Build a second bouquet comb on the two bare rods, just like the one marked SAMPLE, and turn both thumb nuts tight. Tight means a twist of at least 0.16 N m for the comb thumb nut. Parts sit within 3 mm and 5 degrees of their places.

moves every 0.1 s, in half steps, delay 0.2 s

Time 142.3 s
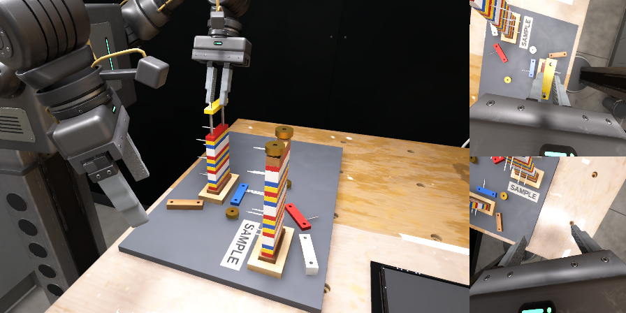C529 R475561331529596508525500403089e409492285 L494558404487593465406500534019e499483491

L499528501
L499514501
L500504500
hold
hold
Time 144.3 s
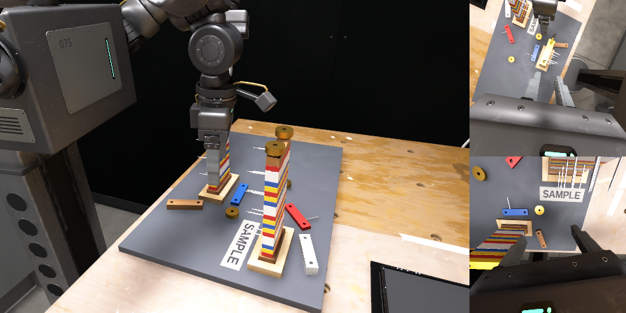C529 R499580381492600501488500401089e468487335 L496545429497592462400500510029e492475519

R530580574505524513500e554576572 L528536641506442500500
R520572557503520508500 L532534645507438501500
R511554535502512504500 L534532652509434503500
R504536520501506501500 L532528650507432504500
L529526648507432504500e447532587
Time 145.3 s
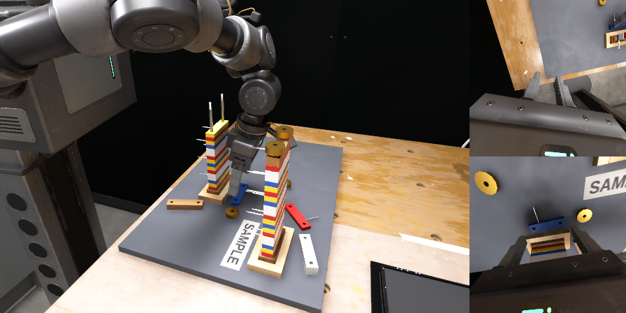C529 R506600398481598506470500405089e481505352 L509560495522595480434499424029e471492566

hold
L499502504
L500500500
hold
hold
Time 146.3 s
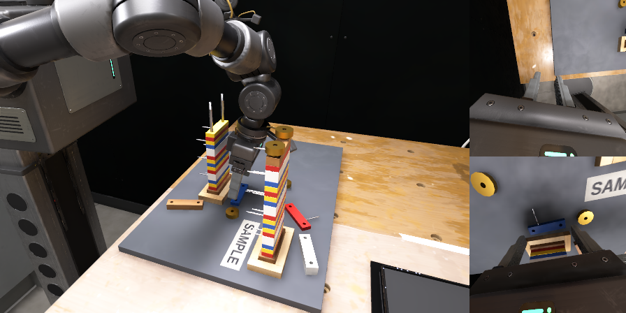C529 R506603398481598506470500405089e482507352 L509561501524595482439500421029e468492569

R500518500500500500479
R500508500
hold
hold
R500500500
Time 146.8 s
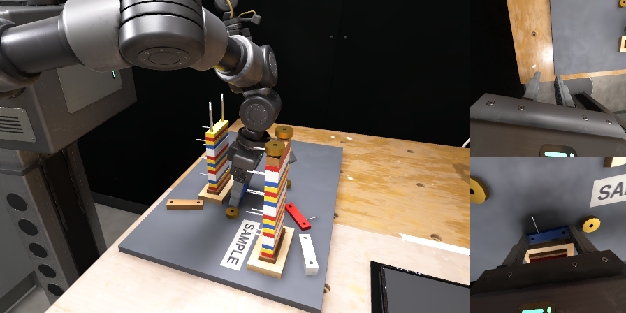C529 R506608398481598506469500405079e482510352 L509561501524595482439500421029e468492569

R500492500
R500480500500498500500
R503458503500492500500
R507438507500482500500
R517422514500460500500
R525416518500440500500
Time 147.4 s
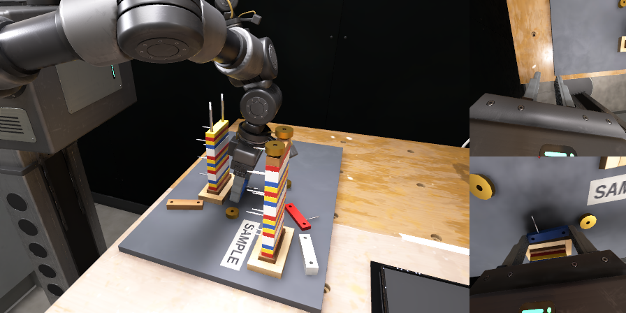C529 R507599399481598505477500403079e481506353 L509561501524596482439500421029e468492569

R529414522499422499500
R529416519500414497500e472420592
R525418518500410497500e466424586
R522420512501410499500e469440569
R516426512501410499500e473458549
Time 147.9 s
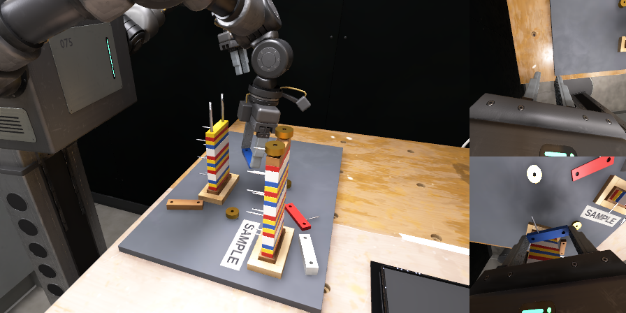C529 R513581403482598493534500406079e476488372 L509561501524596482439500421029e468492568

R516432509501410499500e473460538
R512436508501410499500e473460526
R507438507501410499500e468454517
R500442506503410500500e465452506
R497444503503410500500e466454496
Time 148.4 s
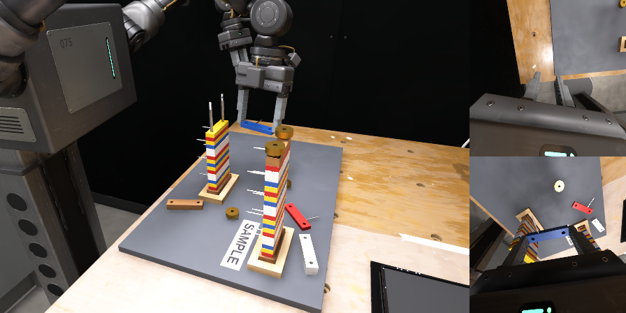C529 R516565405492599485589500454079e470478380 L509561501524596482439500421029e468492569

R492448500503410500500e465454484
R489452500503410500500
R483454498500410500500
R479458497500410500500
R472460495500410500500
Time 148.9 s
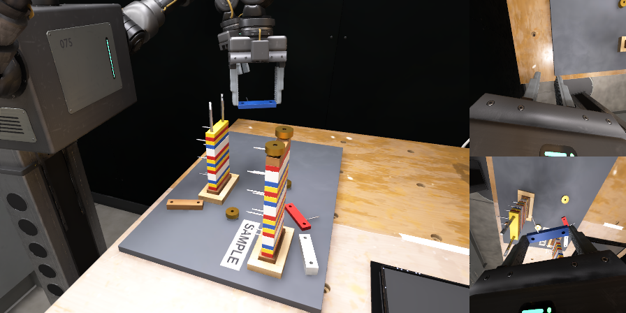C529 R514553406504599485597500526079e461466378 L509561501524596482439500421029e468493569

R466466496500412500500
R460472493499416499500
R456482492497424497500
R453492492496436496500
R453502492497450497500
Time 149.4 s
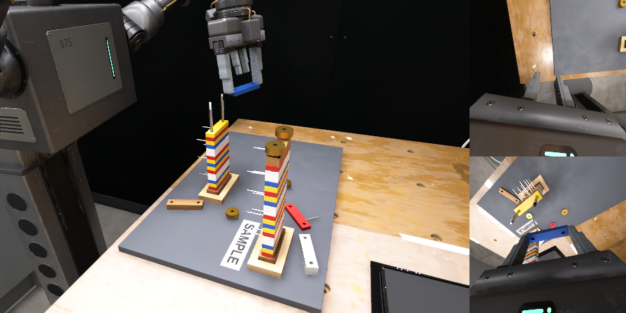C529 R506546404515598491557500582079e450455370 L509561501524596482439500421029e468493569

R462508494499470499500
R474510495501486499500
R487508496500496500500
R494504497500498500500
hold
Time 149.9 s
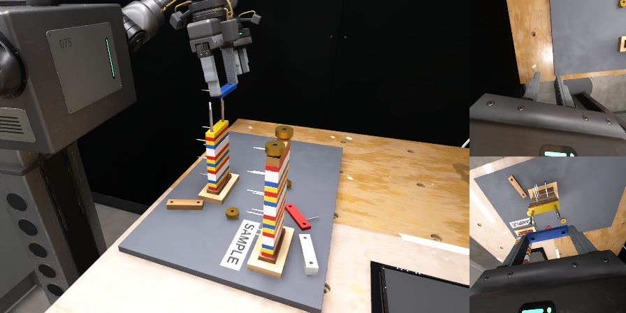C529 R498547403519598493535500594079e445452364 L509561501524596482439500421029e468493569

hold
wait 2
R496500502
R492502503
R487504505
R485506505
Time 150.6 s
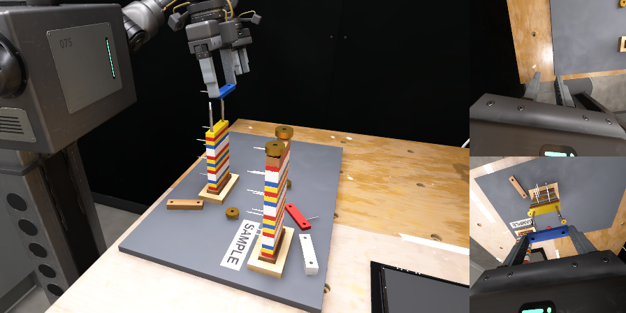C529 R498547403518598493534500594079e445452364 L509561501524596482439500421029e468492569

R485506505
R485506505
R489506503
R493506502
R497506500
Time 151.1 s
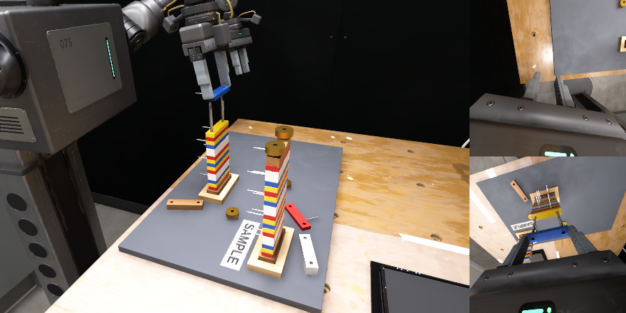C529 R494548404519598493534500594079e444452364 L509561501524595482439500421029e468492569

R499506501
R500510500
R500510500
R500508500
hold
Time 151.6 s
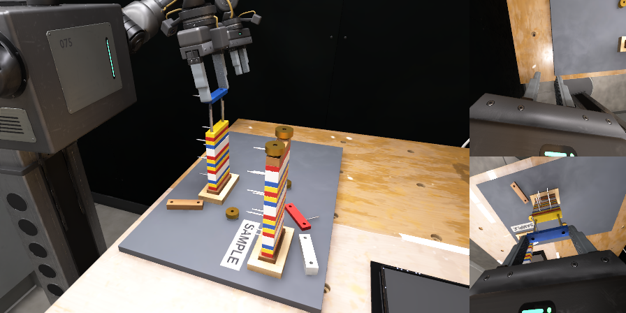C529 R494551405518598493535500594079e445452364 L509561501524595482439500421029e468492569

hold
hold
R500514500
R500532500
R499554499
R500562500e531524510
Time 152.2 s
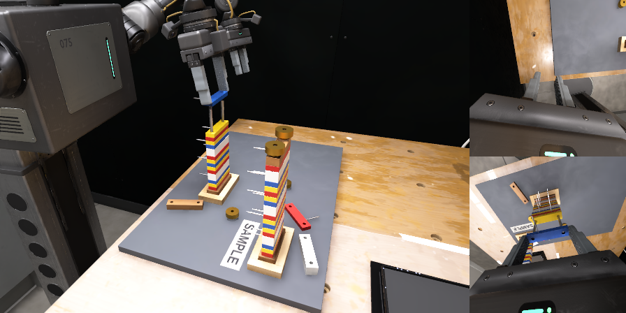C529 R494553405519598493535500594079e447454364 L509561501524595482439500421029e468492569

R499564499
R501544499
R499526499
R499514499
hold
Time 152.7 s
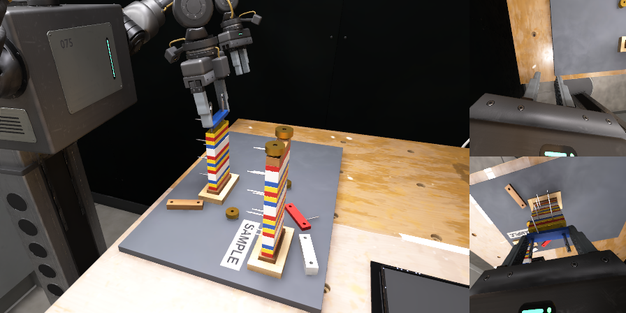C529 R494565405518598493534500594079e454459366 L509561501524596482439500421029e468493569

hold
hold
R500500500500500500514
R499500499500500500510
hold
hold
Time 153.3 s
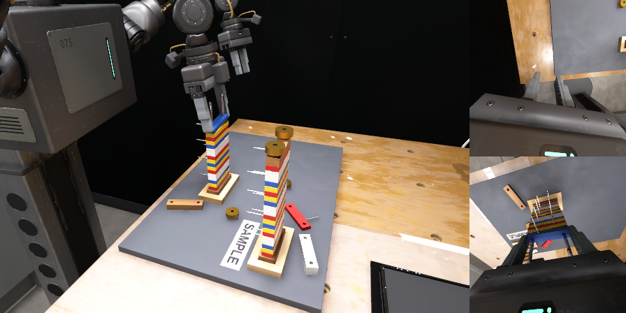C529 R494566405518598493534500594083e454459366 L509561501524595482439500421029e468493569

R500492500
R500482500
R500462500
R499438501
R499408501
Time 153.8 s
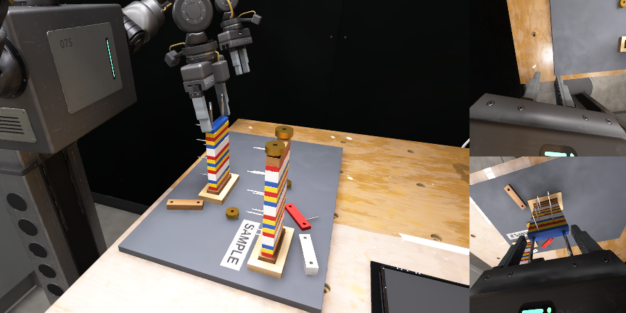C529 R494564405518598493534500594089e452458365 L509561501524596482439500421029e468493569

R500382500
R517378494500510503500e439458501
R546396483503526508500e471480514
R581442466506544514460
R609494451512554519460
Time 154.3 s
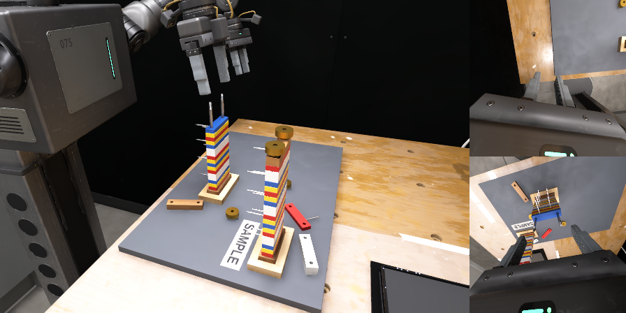C529 R495540404518598493538500593089e440449365 L509561501524595482439500421029e468492569

R619534436515558522460
R618554426519556523460
R606560421522554520469
R595564416525550520500
R583570411528550520500
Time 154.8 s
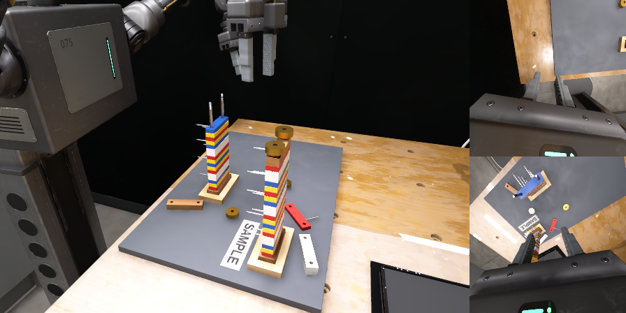C529 R520541391499600501573500568041e459464364 L510561501524596482439500421029e468493569

R574578405532548519500
R562588404533546514500
R549596403534546513500
R531602408533544509500
R519608412533542506500
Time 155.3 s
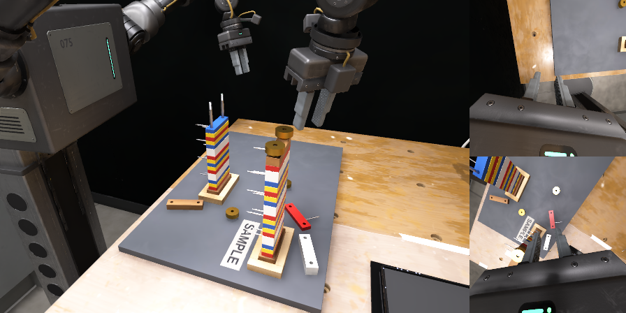C529 R538559370489595528594500535029e474489350 L509561501524595482439500421029e467493569

R507614419530536503500
R496618428526532502500
R486610438518526501500
R478594453511518500500
R479570467507510498500
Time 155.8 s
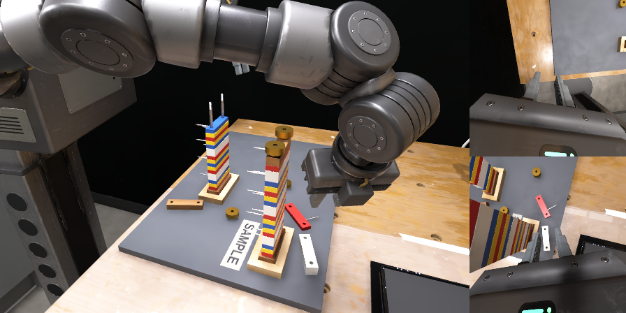C529 R541585351497585553600500505029e473513326 L509561501524595482439500421029e467493569

R481548482
R490526490500502500500
R494510497
hold
hold
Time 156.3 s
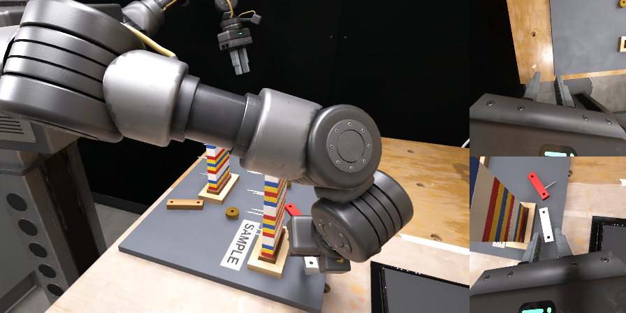C529 R537599344501583556600500498029e470520319 L509561501524595482439500421029e468493569

hold
R500510500
R500522503
R500536503
R500540503
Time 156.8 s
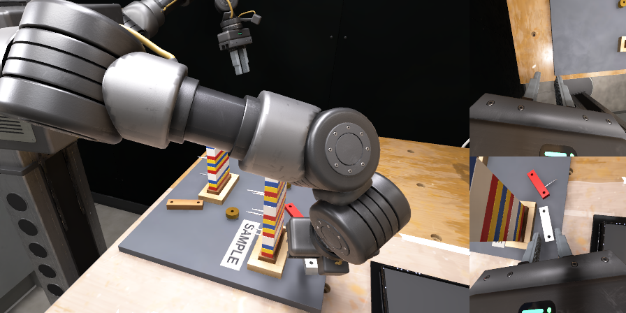C529 R537601345501583556600500498029e470521319 L509561501524595482439500421029e468493569

R497532500
R497520500501502499480
hold
hold
hold
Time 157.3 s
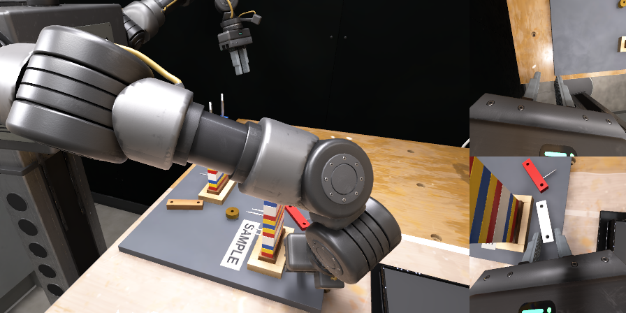C529 R536607345502582557600500497020e471525318 L509561501524595482439500421029e468493569

R501498501
R501490501
R501478501
R504458501500498500500e503480508
R509438505499496501500
R521418522499492501500
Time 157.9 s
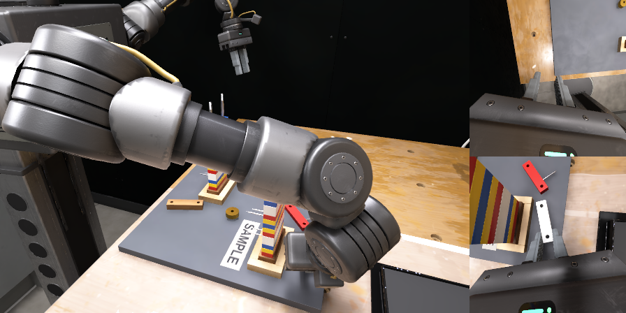C529 R537603345502582557600499497020e470523318 L509561501524596482439500421029e468493569

R533402541497490500500
R535390560497488500500
R529382571497486500500
R511380582
R492382588500494500500
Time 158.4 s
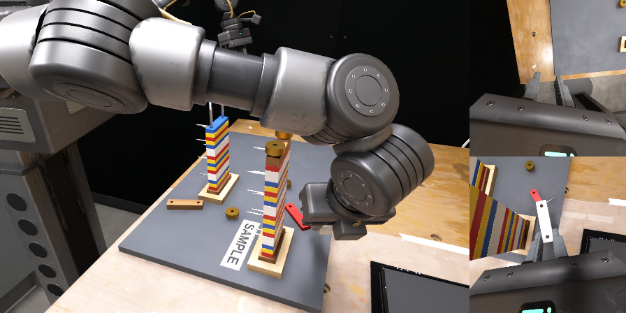C529 R543583353498583555600500504020e476510332 L509561501524596482439500421029e468492569

R465390590503500500500
R444398590503504500500
R421410585503512500500
R407420580503516500500e442474416
R394432573504522501500e440498406
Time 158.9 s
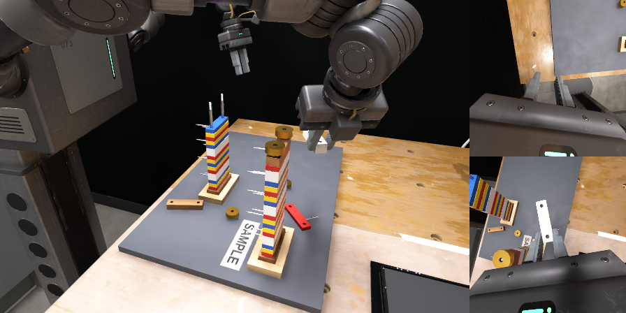C529 R537557374497583555600500506020e468493329 L509561501524596482439500421029e468493569

R385442565504524501500e442506413
R375456558504530501500e439508419
R370466551501532501500e441504431
R371484539501532501500e447504442
R379496527501530501500e453500456
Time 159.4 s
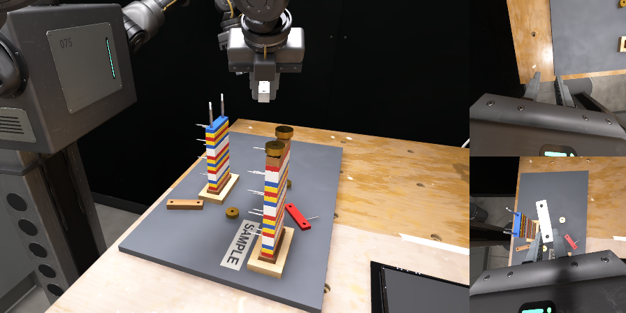C529 R511543390509582556599499486020e454492310 L509561501524596482439500421029e468493569

R400512511501524501500
R422520499501518501500
R449522493500510503500
R470518494
R487510496
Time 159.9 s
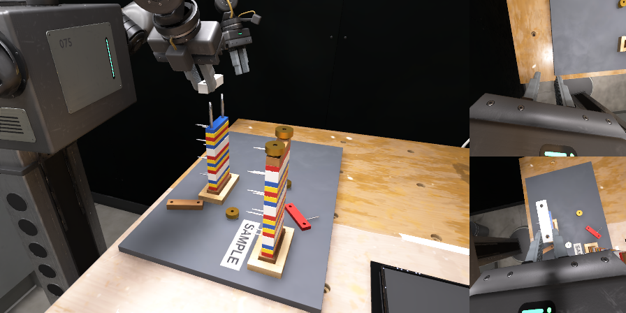C529 R487544395520582553594499466020e445493301 L509561501524595482439500421029e468493569

R494506497
hold
hold
hold
R507500504
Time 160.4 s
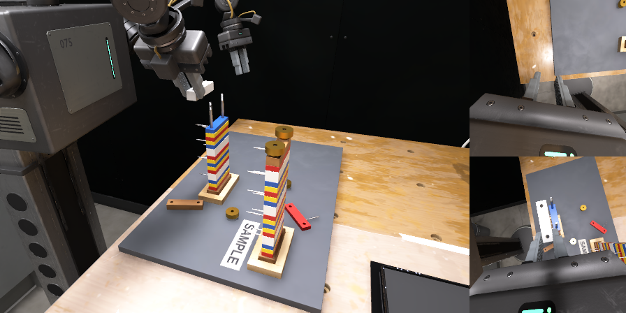C529 R484546394519583553594500465020e445494300 L509561501524595482439500421029e468492569

R515502511
R522504515
R523506516
R526506516
R525506515
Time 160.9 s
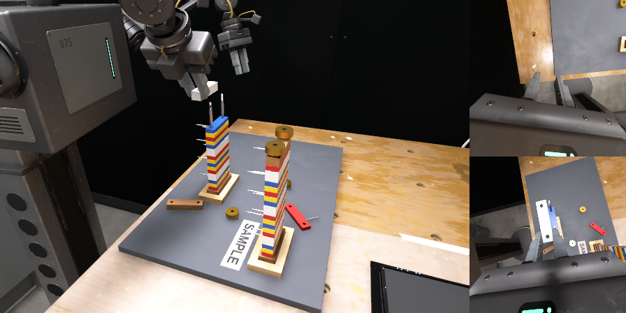C529 R488547396519583553594500465020e448494303 L509561501524595482439500421029e468492569

R517506511
R509506505
R503506503
R501506501
R500508500
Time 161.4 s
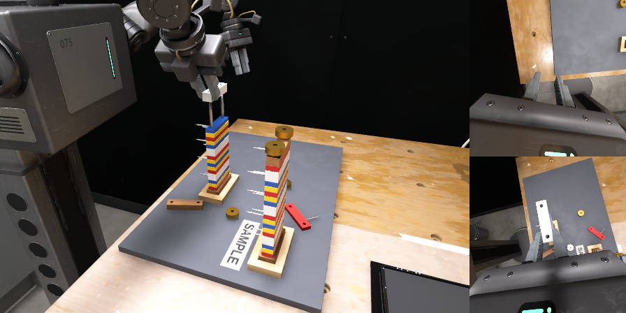C529 R492548398519583553594500465020e451495305 L509561501524595482439500421029e468492569

R500510500
hold
hold
hold
R499524499
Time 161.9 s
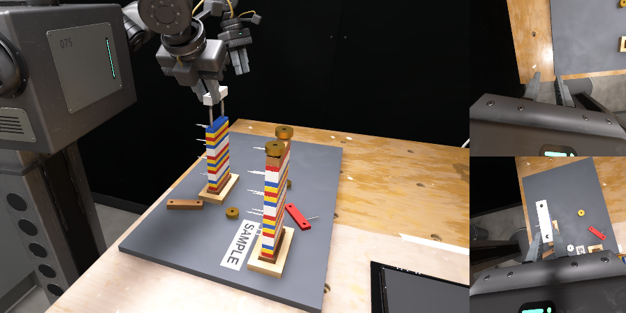C529 R492550398520582553594500465020e452496305 L509561501524595482439500421029e468492569

R499550499
R499564499e513534495
R499560499e511530497
R500538500
R499520501
hold
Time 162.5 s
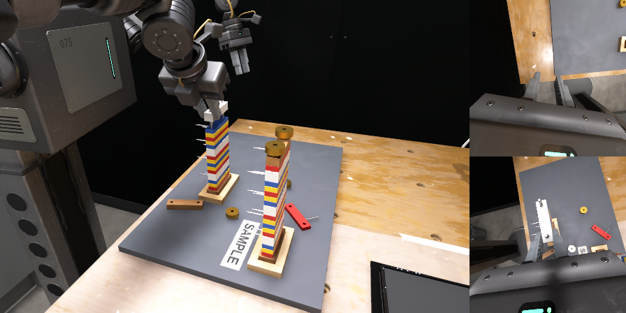C529 R492561398519583553594500465020e454503304 L509561501524596482439500421029e468493569

R499502499
hold
hold
hold
R499500499500500500514
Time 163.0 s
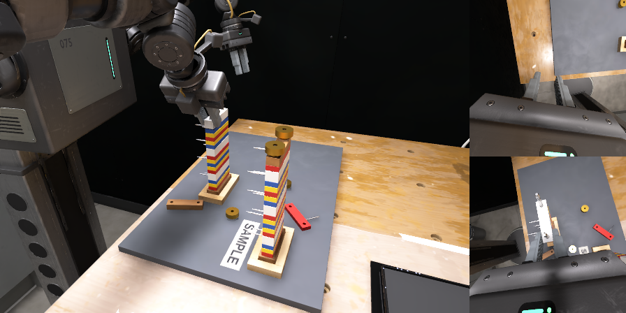C529 R492563398520582553594500465020e454503304 L509561501524595482439500421029e468493569

R500500500500500500510
hold
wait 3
R497496494
R492492485
R490484466500504500500
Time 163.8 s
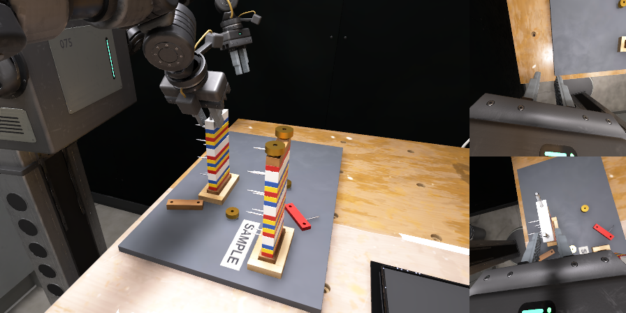C529 R492563398519583553594500465030e454503304 L509561501524595482439500421029e468493569

R490476447497512500500
R499476439496532502500
R521486445492558506500
R541500459490580507500e511456529
R557514471489590509500e537448557
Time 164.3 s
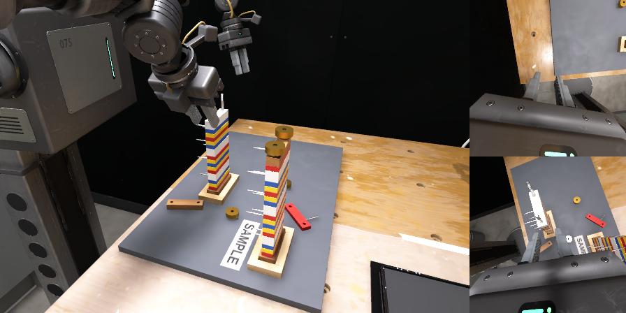C529 R491558387528584547585500448030e446500299 L509561500524595482439500421029e468493569

R564528478490594510500e555454576
R569540482493596510500e568466591
R569550485495594509500e570466606
R572558488496596510500e571470618
R573564492497596509500e567474628
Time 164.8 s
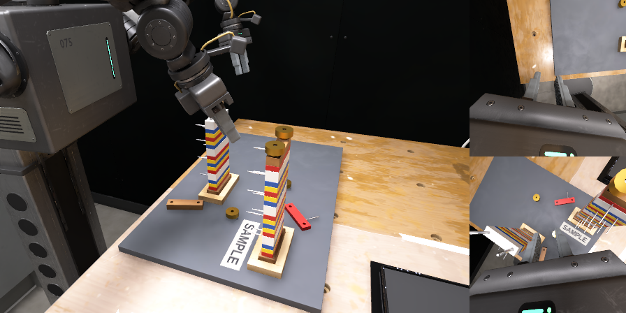C529 R507567381543590510520501402030e459491316 L509561501524596482439500421029e468492569

R573570495499596507500e567496628
R575576496500594506500e564510631
R572580496500594506500e562538624
R572582496502594504500e558556620
R566584496501594501500e552568617
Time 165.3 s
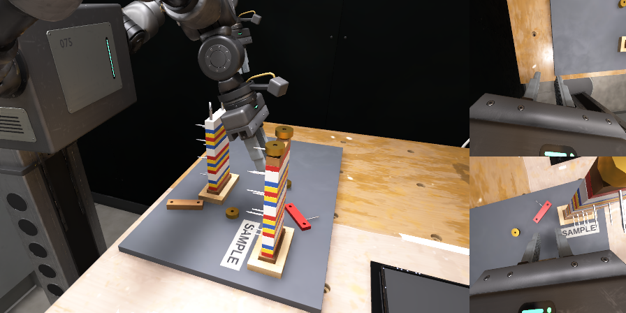C529 R524584380532592479446500416030e474491344 L509561501524595482439500421029e468492569

R559572495500584500500e541570603
R548560495500570500500e531570587
R532544495500554500500
R520528494500536500500
R508516494501520499500
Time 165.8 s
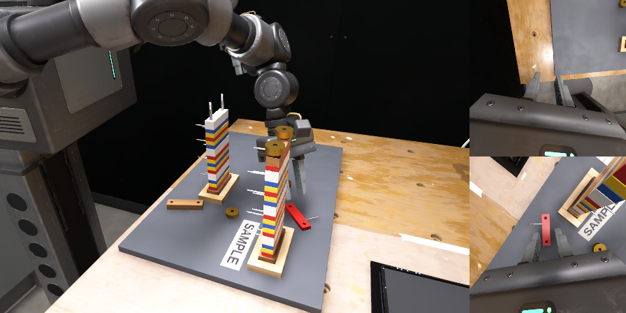C529 R536598378514593466408500461030e483507367 L509561501524595482439500421029e468492569

hold
hold
hold
hold
R499510499500502500500
R500522497
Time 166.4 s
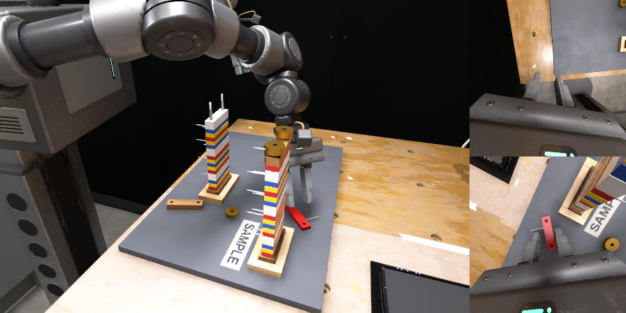C529 R537599378513593466406500466030e484510368 L509561501524595482439500421029e468492569

R498536496
R500540497
R500532497
R500518500500502500480
R500508500
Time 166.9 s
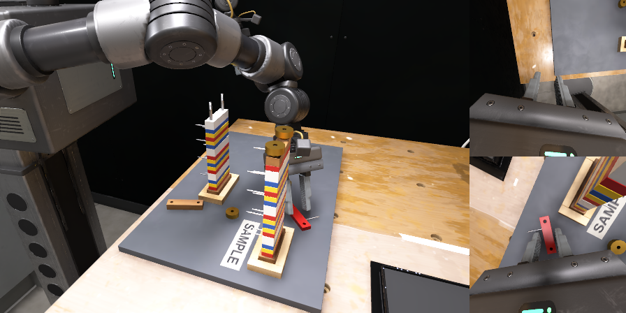C529 R537607377512593465406500467030e485515369 L509561501524596482439500421029e468493569

hold
hold
R500498500
R500490500
R499480501500498500500
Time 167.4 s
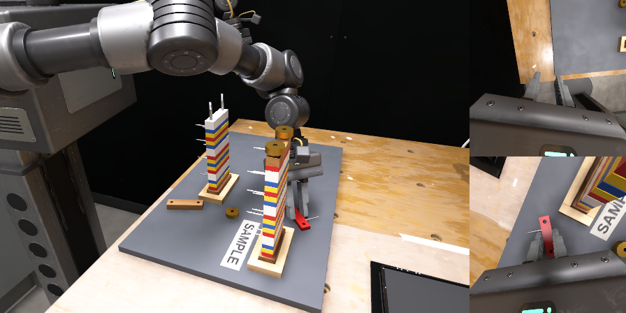C529 R537607377512593465405500468019e485516369 L509561501524595482439500421029e468492569

R496460504499492499500
R490442507499482499500
R484428515499460499500
R472422521497440500500
R463416528497424500500e464404450
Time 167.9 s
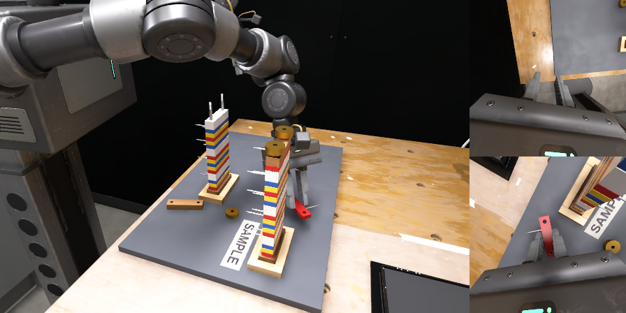C529 R535598379517593466410501457019e483507366 L509561501524596482439500421029e468493569

R456412530499418499500e455402442
R452412529499414499500e448406433
R450412527499412499500e444416426
R447412525500412500500e439426422
R443414523500412500500e433436416
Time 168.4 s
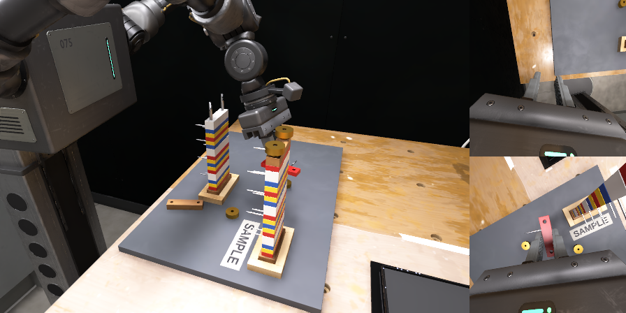C529 R525577385536591482456500410019e473485352 L509561501524595482439500421029e468493569

R437416523500412500500e430446413
R433418522500410500500e430458413
R429422524501410501500e430466416
R426428524501412501500
R422434525500412503500
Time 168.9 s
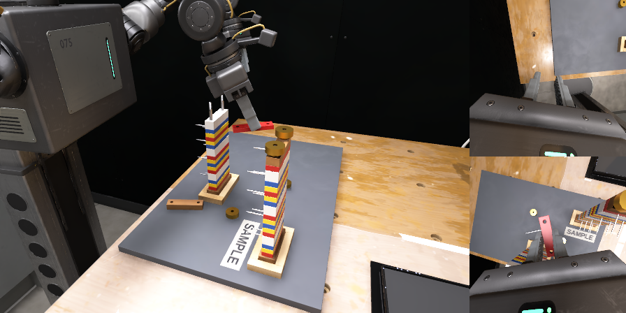C529 R510557391540591510527499404019e457472333 L509561501524595482439500421029e468492569

R419440528499412504500
R421452533499416504500
R423466535499422504500e474492481
R432486535497436506500
R443502535496450504500
